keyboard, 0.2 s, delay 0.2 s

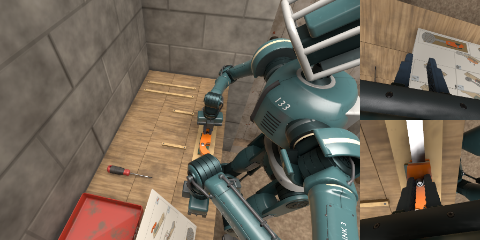R 141 817 649, 0 100 0, 100 0 -8, 16. L 56 638 231, -1 100 0, -18 0 -98, 26. Base. Camera 878, 1 75 66, 100 -1 0

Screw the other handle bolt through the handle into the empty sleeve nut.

R> q25 z15
